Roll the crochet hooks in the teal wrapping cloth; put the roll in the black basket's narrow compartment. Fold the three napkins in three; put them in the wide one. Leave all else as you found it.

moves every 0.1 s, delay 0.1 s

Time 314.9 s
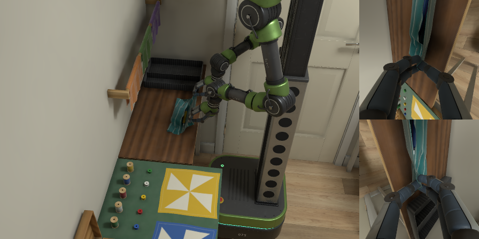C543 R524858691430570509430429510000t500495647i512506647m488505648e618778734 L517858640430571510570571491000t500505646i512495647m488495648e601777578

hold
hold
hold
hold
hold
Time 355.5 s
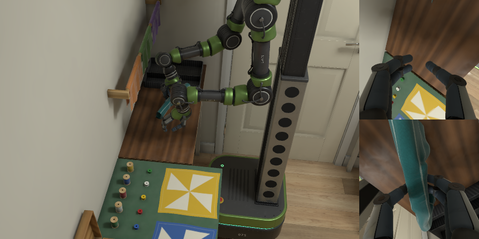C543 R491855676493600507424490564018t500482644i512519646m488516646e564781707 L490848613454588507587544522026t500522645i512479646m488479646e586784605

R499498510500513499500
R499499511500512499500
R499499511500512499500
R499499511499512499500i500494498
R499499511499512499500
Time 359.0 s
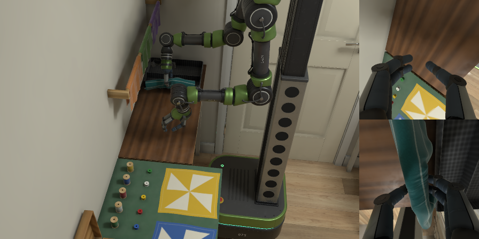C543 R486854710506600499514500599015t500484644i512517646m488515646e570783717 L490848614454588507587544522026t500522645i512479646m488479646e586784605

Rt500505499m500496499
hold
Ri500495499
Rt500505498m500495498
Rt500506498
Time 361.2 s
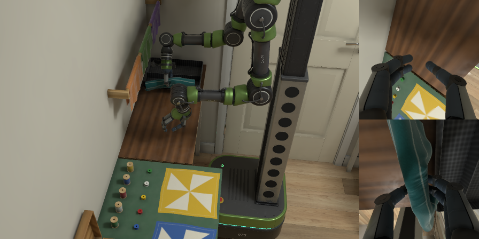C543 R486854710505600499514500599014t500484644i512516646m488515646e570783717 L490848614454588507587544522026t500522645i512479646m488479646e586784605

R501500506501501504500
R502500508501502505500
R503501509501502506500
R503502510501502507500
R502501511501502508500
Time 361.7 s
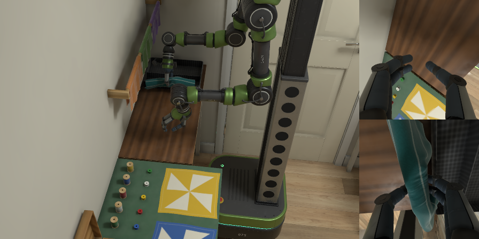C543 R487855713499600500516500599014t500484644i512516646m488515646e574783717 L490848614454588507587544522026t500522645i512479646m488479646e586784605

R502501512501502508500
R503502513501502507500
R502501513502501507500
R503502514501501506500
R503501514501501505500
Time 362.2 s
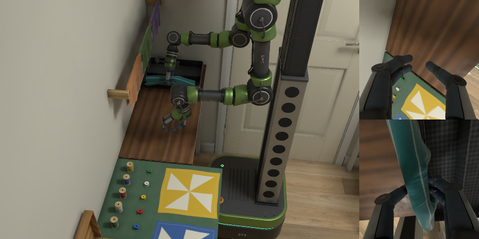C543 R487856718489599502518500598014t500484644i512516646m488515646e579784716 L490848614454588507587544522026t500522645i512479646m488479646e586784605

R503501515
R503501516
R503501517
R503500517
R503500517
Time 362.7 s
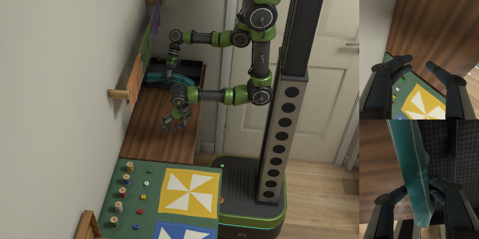C543 R488857725486599502519500598014t500484644i512516646m488515646e580784717 L490848614454588507587544522026t500522645i512479646m488479646e586784604

R503501517
R503503516
R503504515
R503506513
R502506510
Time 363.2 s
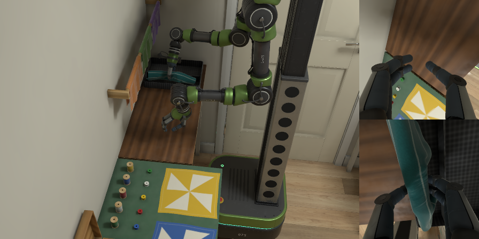C543 R489858731486599502519500598014t500484644i512516646m488515646e579784718 L490848614454588507587544522026t500522645i512479646m488479646e586784605

R502506507
R501505505
hold
hold
hold
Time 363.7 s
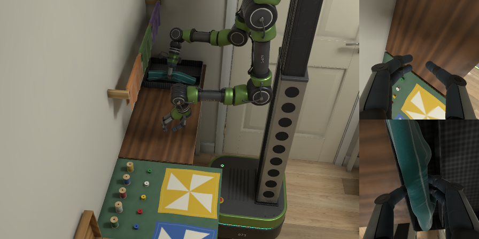C543 R489860734486599503519500598014t500484644i512516646m488515646e578784719 L490848614454588507587544522026t500522645i512479646m488479646e586784605

hold
hold
hold
hold
hold
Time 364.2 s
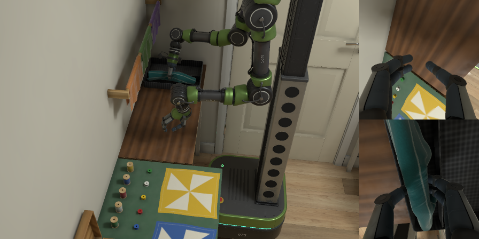C543 R489860734486599503519500598014t500484644i512516646m488515646e578784719 L490848614454588507587544522026t500522645i512479646m488479646e586784605

hold
hold
R502500500
R502501500
R502502499
R501504499
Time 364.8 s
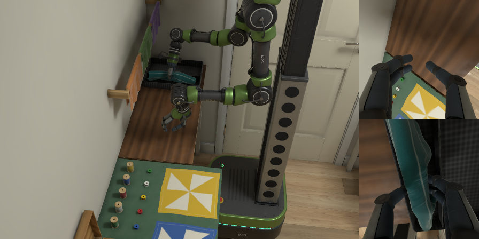C543 R489861734486599503519500598014t500484644i512516646m488515646e578784719 L490848614454588507587544522026t500522645i512479646m488479646e586784605

R501505499
R501506499
R502506499
R502506499
R502506501
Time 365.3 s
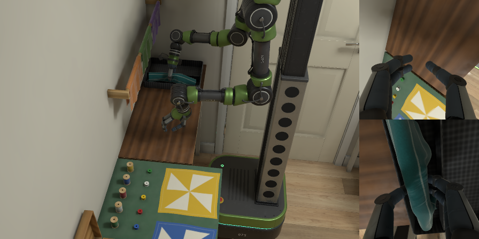C543 R489863733486599503519500598014t500484644i512516646m488515646e578784719 L490848614454588507587544522026t500522645i512479646m488479646e586784605

R501506502
R501506503
R501506503
R501505504
R501504504
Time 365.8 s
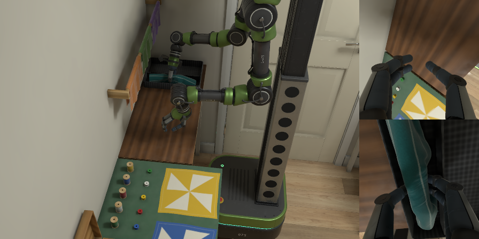C543 R489866734486599503519500598013t500484644i512516646m488515646e577784719 L490848614454588507587544522026t500522645i512479646m488479646e586784605

R501504503
hold
R501501501
hold
hold
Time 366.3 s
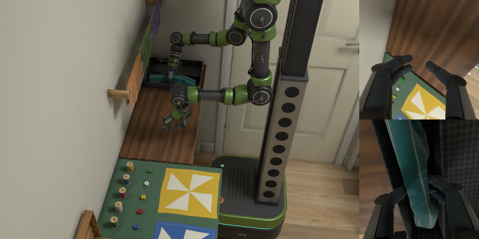C543 R489868735486599503519500598013t500484644i512516646m488515646e576784720 L490848614454588507587544522026t500522645i512479646m488479646e586784605

hold
hold
R501500499
R501501499
R501502499
R501502499
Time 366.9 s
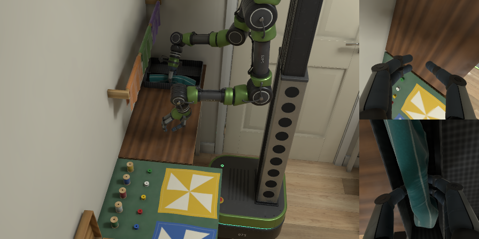C543 R490868735486599503519500598013t500484644i512516646m488515646e576784720 L490848614454588507587544522026t500522645i512479646m488479646e586784605

R501502500
R501502500
hold
hold
Rm500495499
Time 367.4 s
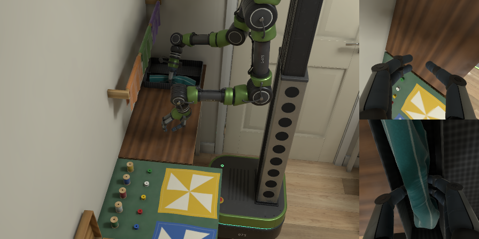C543 R490869735486599503519500598013t500485644i512515646m488515646e576784720 L490848614454588507587544522026t500522645i512479646m488479646e586784604

hold
hold
hold
hold
R501499499m500495498
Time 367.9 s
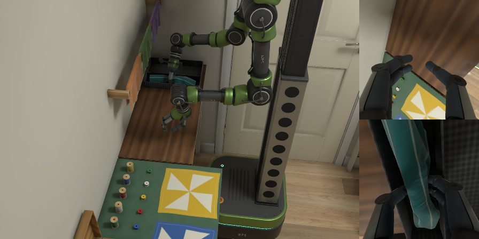C543 R490869735486599503519500598012t500485644i512516646m488514646e576784720 L490848614454588507587544522026t500522645i512479646m488479646e586784605

hold
hold
hold
hold
hold
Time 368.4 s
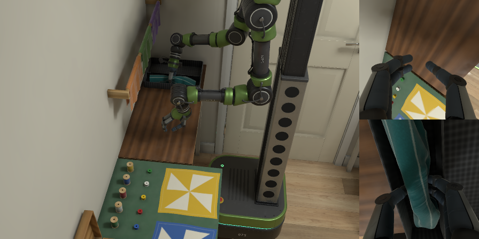C543 R490869735486599503519500598012t500485644i512516646m488514646e576784720 L490848614454588507587544522026t500522645i512479646m488479646e586784605

hold
R501498500t500504499i500496499m500496499
R501496500t500499500i500500499m500501499
R501495499t500493501i500506500m500507500
R501495499500500499500t500490502i500508501m500509501
R501496499i500507501m500508501
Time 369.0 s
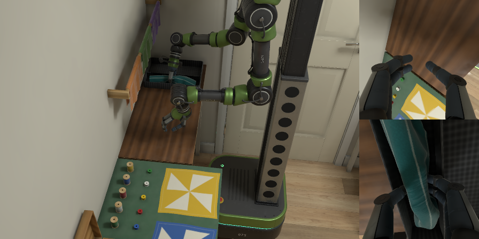C543 R490868735486599503519500598023t500480645i512520646m488519646e576784720 L490848614454588507587544522026t500522645i512479646m488479646e586784605

hold
hold
Rm500503500
Rm500503500
hold
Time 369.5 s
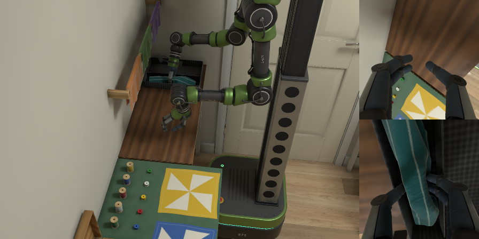C543 R490867735487599503519500598030t500475646i512524647m488522646e576784720 L490848614454588507587544522026t500522645i512479646m488479646e586784604

Rm500504501
hold
hold
hold
R501498501t500498500i500502500m500506500
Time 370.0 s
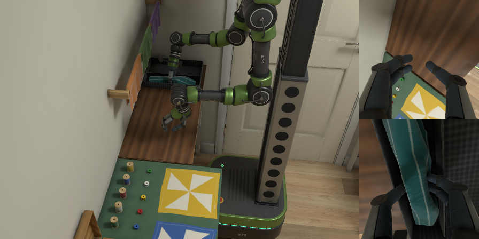C543 R490867735487599503519500598031t500475646i512524647m488523647e576784720 L490848614454588507587544522026t500522645i512479646m488479646e586784604

R501497501t500493500i500507500m500512500
R500494501500500501500t500493500m500513500
R500493501m500511500
R500493500m500508500
R501494500
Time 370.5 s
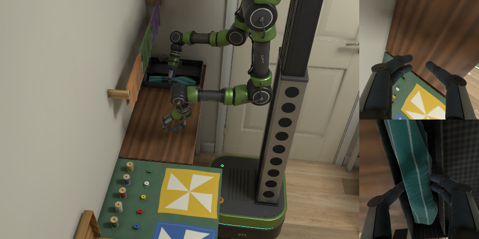C543 R490865735486599503519500598046t500468646i512530647m488534646e577784719 L490848614454588507587544522026t500522645i512479646m488479646e586784604

hold
Rm500501500
hold
Rm500498501
Rm500496500
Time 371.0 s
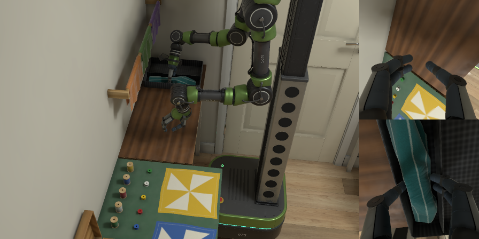C543 R490865735486599503519500598048t500468646i512531647m488536647e577784719 L490848614454588507587544522026t500522645i512479646m488479646e586784605

Rm500495500
hold
hold
hold
hold
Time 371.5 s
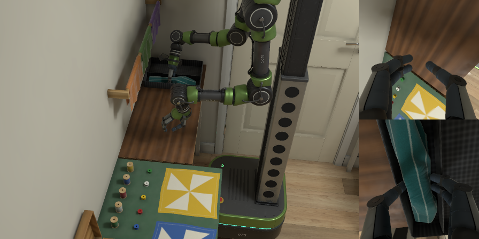C543 R490865735486599503519500598046t500468646i512531647m488532647e577784719 L490848614454588507587544522026t500522645i512479646m488479646e586784605

R500499500t500499500i500501500
R500498500t500491500i500509500m500508500
R500496500t500490500i500510500m500509500
R501494499m500508500
R501492499t500494500m500505500
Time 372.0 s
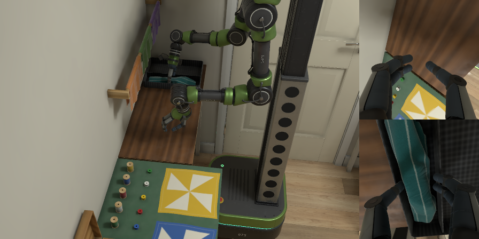C543 R489864735486599503519500598059t500462646i512539647m488537647e577784719 L490848614454588507587544522026t500522645i512479646m488479646e586784605

R501493498t500494500i500502500m500505500
R500493499t500494500
Rm500501500
R501498499t500496500
hold
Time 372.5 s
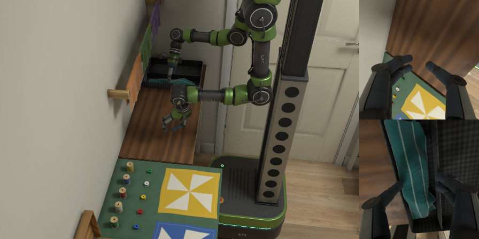C543 R489862735486599503519500598068t500456646i512540647m488542647e578784719 L490848614454588507587544522026t500522645i512479646m488479646e586784605

Rt500501500
Rt500502500
hold
Rt500502500
hold
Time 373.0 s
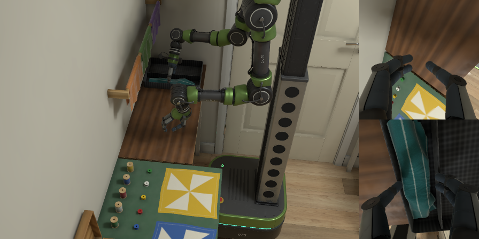C543 R489862735486599503519500598067t500457646i512541647m488542647e578784719 L490848614454588507587544522026t500522645i512479646m488479646e586784604

R501497500
R502494500
R504489500499500501500
R506484500500500502500
R509480500500499503500
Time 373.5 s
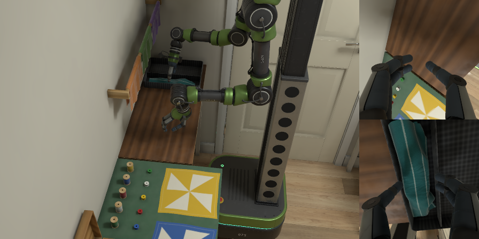C543 R490859735485599502519500598066t500458646i512541647m488542647e579784718 L490848614454588507587544522026t500522645i512479646m488479646e586784604

R512476500501499505500
R514474500501498508500
R516473499501498510500
R516474499501497510500
R515477499502497510500
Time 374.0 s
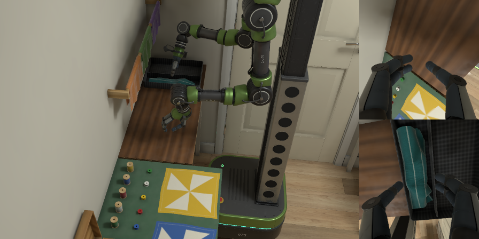C543 R495849735475597503516501599066t500458646i512541647m488542647e590785714 L490848614454588507587544522026t500522645i512479646m488479646e586784605

R513481500502498509500
R510485500501499507500 L500499500
R507490500501499505500
hold
hold
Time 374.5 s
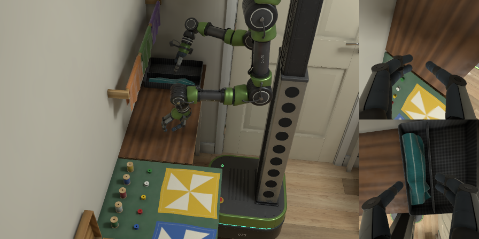C543 R498843735466594504514500599066t500458646i512541647m488542647e597785710 L489848614454588507587544522026t500522645i512479646m488479646e586784605

hold
hold
B496500500
B484500500
B468500500
R506497499 B456500499
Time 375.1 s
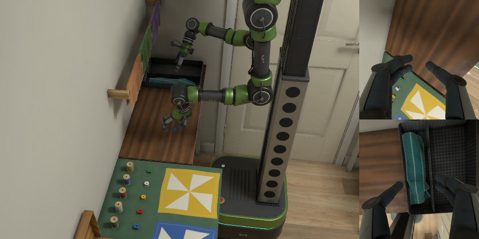C543 R502844734466594504514500599066t500458646i512541647m488542647e604784709 L493848613454589507587543522027t500522645i512479646m488479646e593784604

B450500499
B451500499
B459500500
B474500500
B490500500
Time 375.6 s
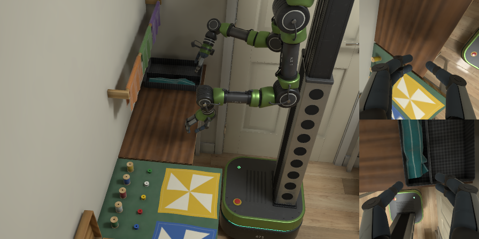C543 R530842731465593505514500599066t500458646i512541647m488542647e627784706 L520847609453588507587545522027t500522645i512479646m488479646e616784600

hold
hold
hold
hold
hold
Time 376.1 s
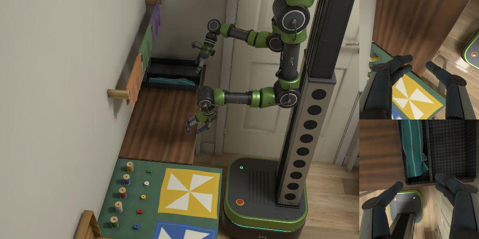C543 R527843731466594505514500599066t500458646i512541647m488542647e627784706 L518848610454589507587544522027t500522645i512479646m488479646e616784600

hold
hold
hold
hold
hold
